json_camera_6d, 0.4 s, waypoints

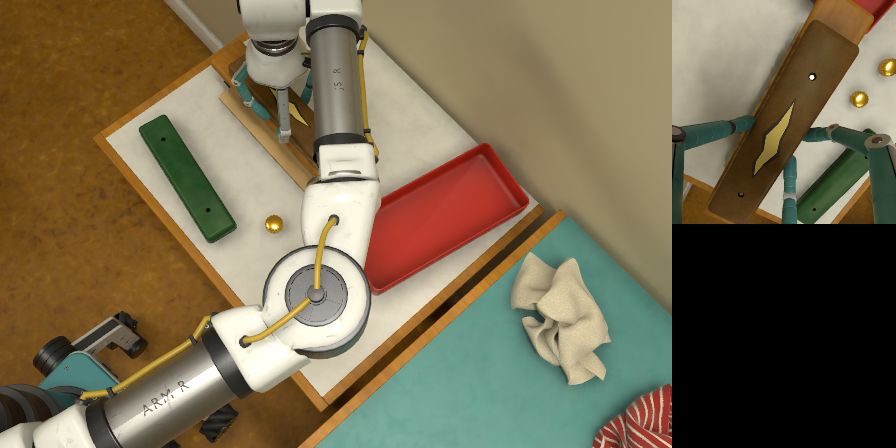R -82 -167 1005, -3 33 94, -75 61 -24, 49, tips 0 -43 199, 18 18 197, -17 18 196. Camera 1018, 3 -33 -94
{"arm": {"position": [-0.082, -0.167, 1.005], "rotation": [0.657, 0.719, -0.227, -0.753, 0.614, -0.236], "gripper": 0.049, "thumb": [0.000, -0.043, 0.199], "index": [0.018, 0.018, 0.197], "middle": [-0.017, 0.018, 0.196]}}

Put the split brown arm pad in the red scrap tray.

{"arm": {"position": [-0.057, -0.170, 0.952], "rotation": [0.749, 0.633, -0.193, -0.661, 0.702, -0.263], "gripper": 0.034, "thumb": [0.000, -0.018, 0.194], "index": [0.021, 0.000, 0.196], "middle": [-0.020, -0.002, 0.194]}}
